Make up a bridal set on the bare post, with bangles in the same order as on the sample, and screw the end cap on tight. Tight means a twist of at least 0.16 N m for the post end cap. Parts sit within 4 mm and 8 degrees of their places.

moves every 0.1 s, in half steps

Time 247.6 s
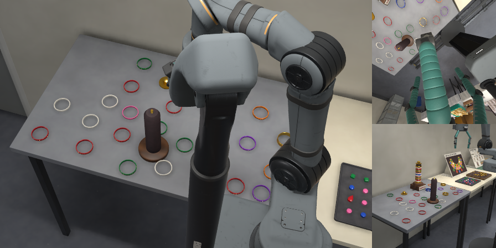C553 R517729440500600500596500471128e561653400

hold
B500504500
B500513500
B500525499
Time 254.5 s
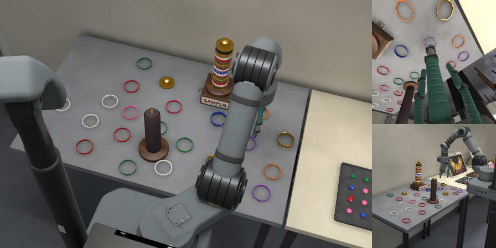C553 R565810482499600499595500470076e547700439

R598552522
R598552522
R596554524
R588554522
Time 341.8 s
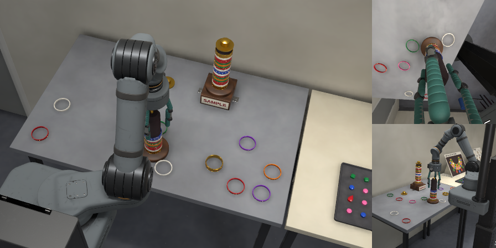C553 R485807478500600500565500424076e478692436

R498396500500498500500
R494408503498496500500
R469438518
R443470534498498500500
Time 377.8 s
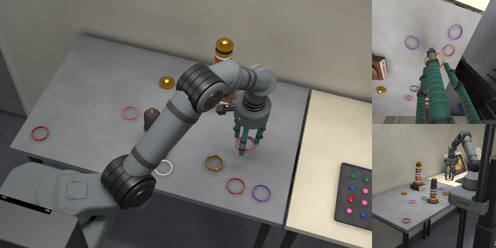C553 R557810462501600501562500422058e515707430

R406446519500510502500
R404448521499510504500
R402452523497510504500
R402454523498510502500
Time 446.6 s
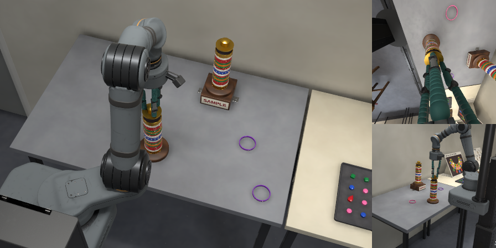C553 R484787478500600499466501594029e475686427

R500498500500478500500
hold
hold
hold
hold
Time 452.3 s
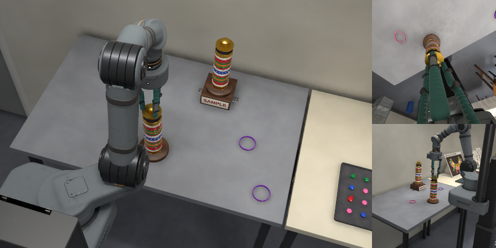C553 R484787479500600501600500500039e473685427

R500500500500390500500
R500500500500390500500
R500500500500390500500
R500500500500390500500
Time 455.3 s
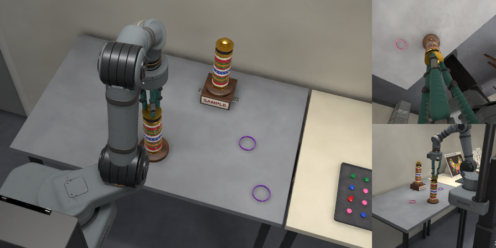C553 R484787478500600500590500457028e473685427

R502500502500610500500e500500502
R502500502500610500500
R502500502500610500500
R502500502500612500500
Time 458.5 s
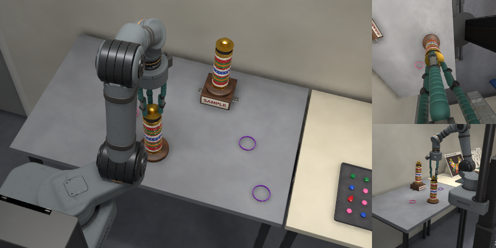C553 R484787479500600500531500405039e472685428

R500500500502390500500
R500500500502390500500
R500500500500390500500
R500500500500390500500
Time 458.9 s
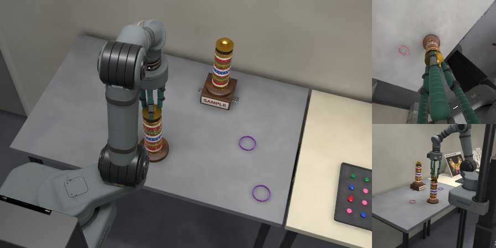C553 R484787479501600501591500459039e473685427

R500500500500390502500
R500500500500390500500
R500500500500392500500
R500500500500392500500
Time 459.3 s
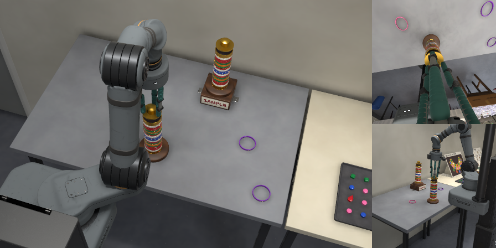C553 R484787479500600501592500538039e474686427

R500500500500390500500
R500500500500390500500
R500500500500390500500
R500500500500390500500
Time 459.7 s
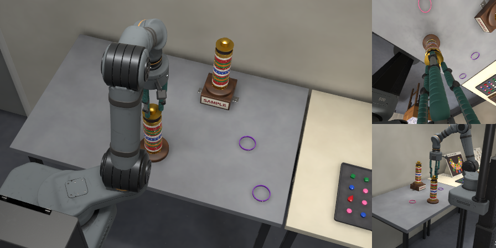C553 R484787479499600500534500594039e475686427

R500500500500390500500
R500500500500396500479
R500500500500422500500
R500500500500452500500
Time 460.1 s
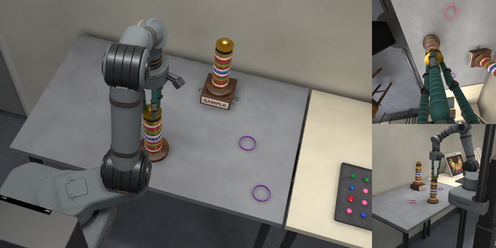C553 R484787479499600499469500595031e475686427

R500500500500478500500
hold
hold
hold
hold
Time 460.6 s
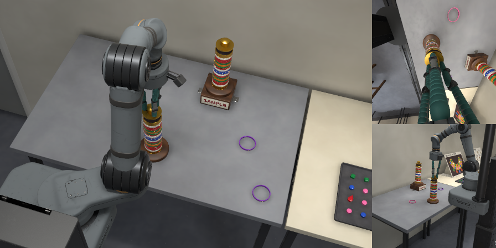C553 R484787478499600499464500593028e475687427

R500500500500524500500
R500500500500552500500
R500500500500580500500
R500500500500598500500e503502496
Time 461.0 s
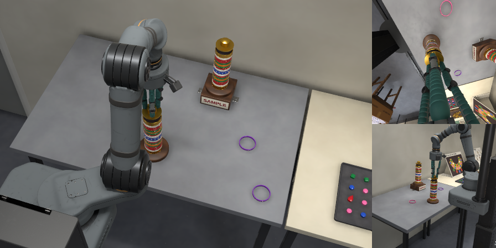C553 R484787478499600500498500600028e475686427

R500500500500608500500
R500500500500610500500
R500500502498610500500
R500500500498610500500
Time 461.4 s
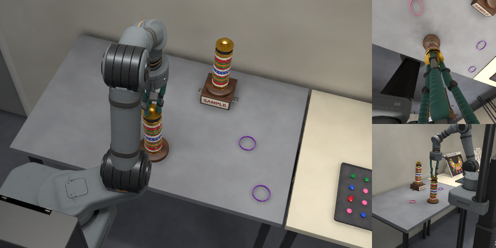C553 R484787478499600500571500570028e475686427

R500500500500610500500
R500500500500610500500
R500500502498610500500
R500500502498610500500
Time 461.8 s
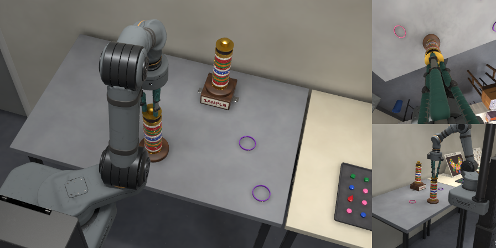C553 R484787478500600501600500495028e474686427

R500500502500610500500
R500500500500608500500e502500500
R502500502500610500500
R502500502500610500500
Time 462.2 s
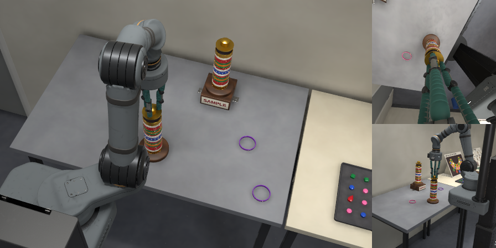C553 R484787478501600500572500431028e473685427

R502500502500610500500
R502500502500610500500
R502500502500610500500
R502500502500610500500
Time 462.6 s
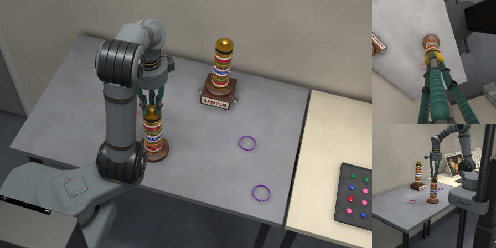C553 R484787478501600500488500401028e472685428

R502500502500610500500
R502502502500610500500
R502502502500610500500
R502502502500610500500
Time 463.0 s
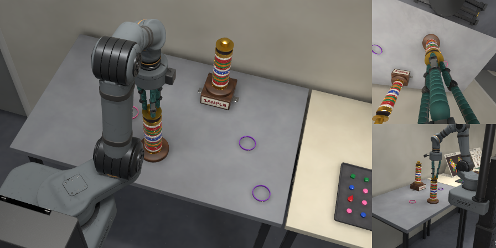C553 R484787478500600500419500441028e470684429

R502502502500610500500e496500501
R502502502500604500514
R502502502500578500510
R502500502500548500500
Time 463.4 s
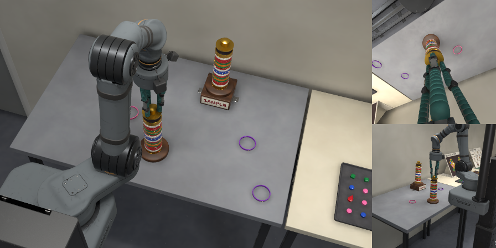C553 R484788479500600500400500510033e468684430

R500500500500522500500
hold
R498500498500500500500
hold
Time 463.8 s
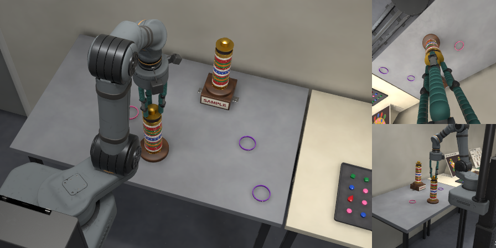C553 R484788478500600500402500520038e468684430

hold
hold
R500500500500476500500
R500500500500448500500
R502500500500422500500
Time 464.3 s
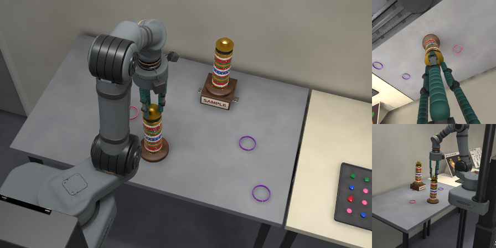C553 R484788479500600500400500501038e468684430

R502500500500402500500
R500500500500394500500
R500500500500392500500
R500500500500390500500
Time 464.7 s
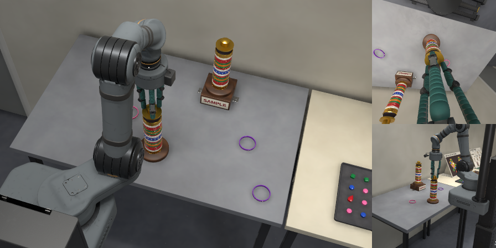C553 R484788479501600499427500432038e470684429

R500500500502390500500
R500500500502392502500
R500500500500392502500
R500500500500392500500
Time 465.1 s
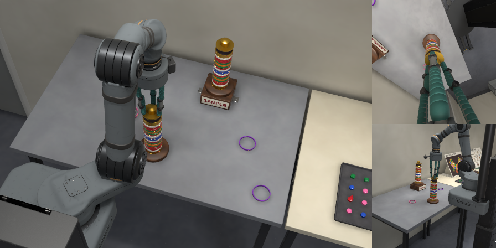C553 R484788479500600500500500400038e472685428

R500500500500392500500
R500500500500392500500
R500500500500392500500
R500500500502392500500
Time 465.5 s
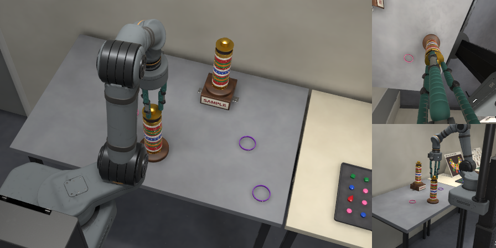C553 R484788479501600500572500431038e473685428

R500500500500392502500
R500500500500392500500
R500500500500392500500
R500500500500390500500
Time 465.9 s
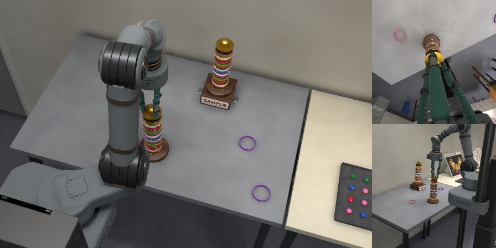C553 R484788479500600501600500505038e474685427

R500500500500390500500
R500500500500392500500
R500500500500392500500
R500500500500392500500
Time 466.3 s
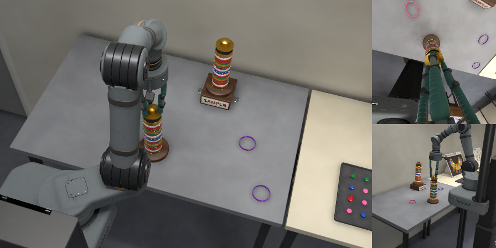C553 R484788479500600500565500576038e475686427

R500500500500392500500
R500500500500392500500
R500500500500396500479
R500500500500422500500
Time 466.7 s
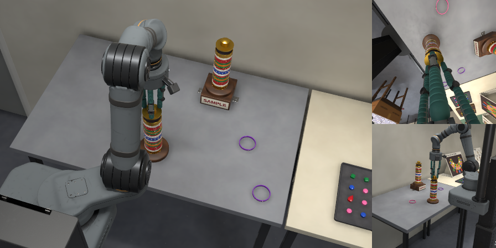C553 R484788479500600500491500600037e475686427

R500500500500452500500
R500500500500478500500
hold
hold
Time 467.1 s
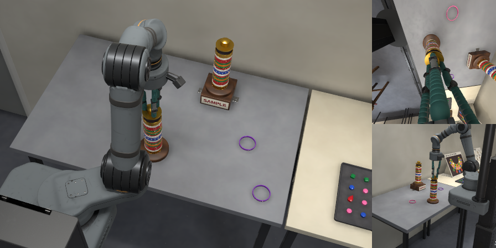C553 R484788478500600499469500595028e475686427

R500500502500524500500
R500500502500552500500e505504497
R500500502500578500500
R502500500500596500500
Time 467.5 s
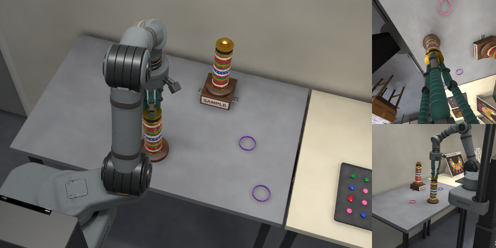C553 R484788478499600499494500600028e476687427

R502500502500604500500
R502500502500604500500
R502500502500604500500
R502500502500606500500
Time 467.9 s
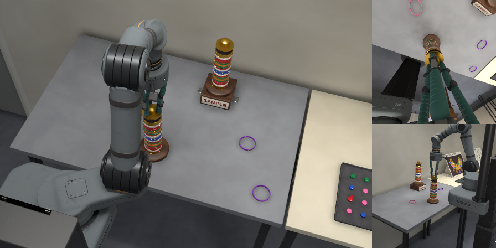C553 R484788478499600500572500569028e475686427

R502500502500606500500
R502500502500606500500
R502500502498604500500
R502500500498604500500
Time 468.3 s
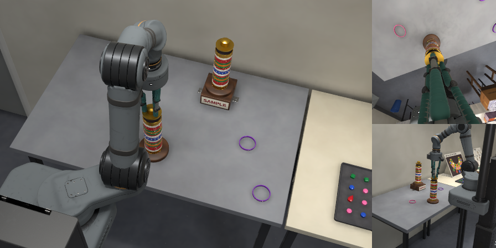C553 R484788478500600500600500498028e474686427

R502500500500606500500
R502500500500606500500
R502500500500604500500
R502500500500604500500e500500500
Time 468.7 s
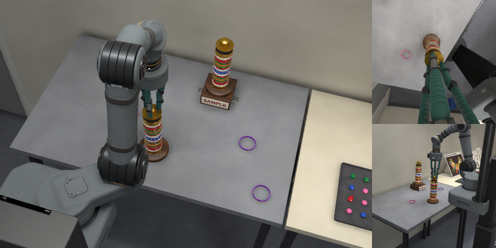C553 R484788478500600501569500428028e473685427

R502500500498606500500
R502500500500606500500
R502500500500604500500
R500500500498604500500
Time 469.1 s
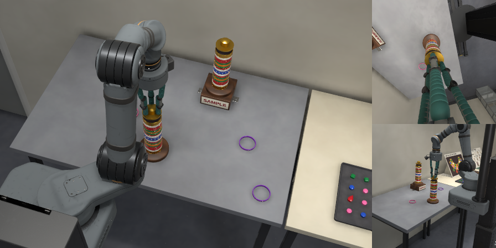C553 R484788478500600501498501400028e472685428

R500500500500606500500
R500500500500600500500
R502500502498574500500
R502500502500550500500
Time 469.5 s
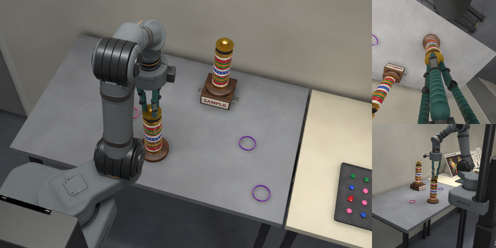C553 R484788478501600500434500425028e470684429

R502500502500540500500e504502501
R500500502500538500500
R500500502500538500500
R500500502500536500500
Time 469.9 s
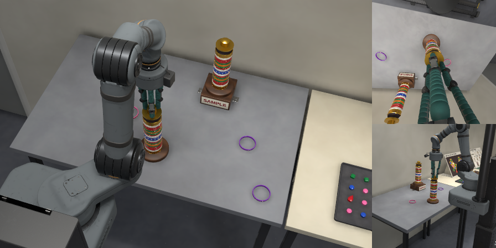C553 R484788478501600500415500447028e470685429

R502500502500524500500
hold
hold
R500500502500516500500
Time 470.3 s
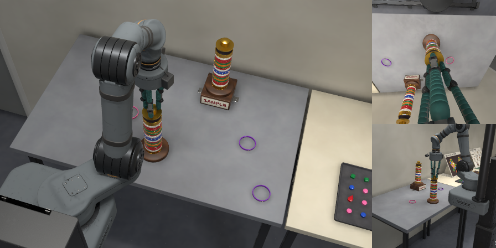C553 R484788478501600499410500457028e470684429

R500500502500532500500
R500500502500538500500
R502500502500538500500
R502500502500524500500
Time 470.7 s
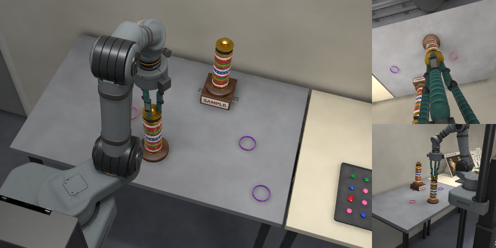C553 R484788478501600499402500481028e469684430

hold
hold
R502500502502502500540
R502500502502502500540
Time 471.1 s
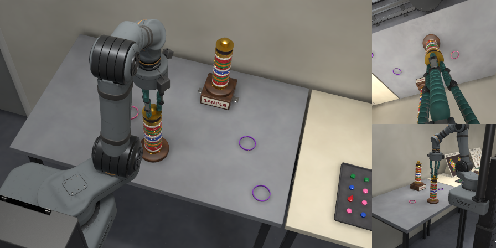C553 R484788478500600499401500484028e469684430

R502500502500502500540
R500500500500500500538
hold
hold
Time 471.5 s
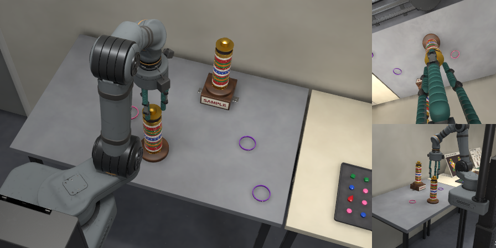C553 R484788479501600500401501485056e469684430

hold
hold
R500498500
R498482500
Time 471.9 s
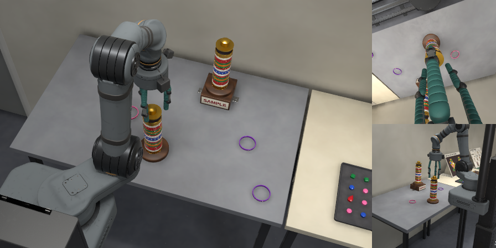C553 R484788479501600500401500485069e469684429

R500462500
R500434500
R500414500
R500410500
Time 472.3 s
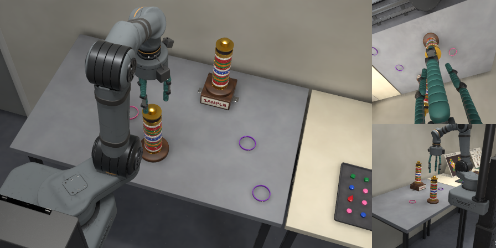C553 R484774479501600500401501485069e467683424

R498418500
R498440500498500502500
R500464500
R500484502
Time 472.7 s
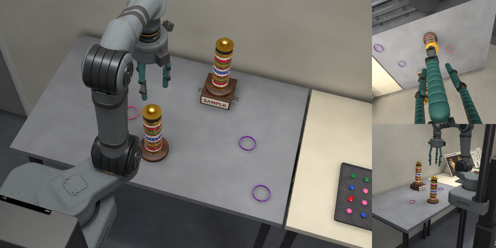C553 R484761478500600500401500485069e466683422

hold
hold
hold
hold
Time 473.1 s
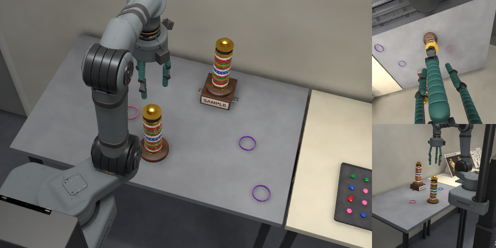C553 R484760479500600500401500485069e466683422

hold
hold
hold
hold
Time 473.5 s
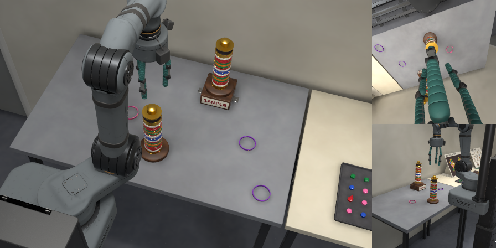C553 R484760479500600500401500485069e466683423

hold
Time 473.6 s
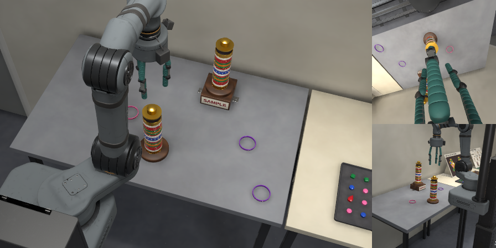C553 R484760479500600500401500485069e466683423

hold
hold
hold
hold
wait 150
done
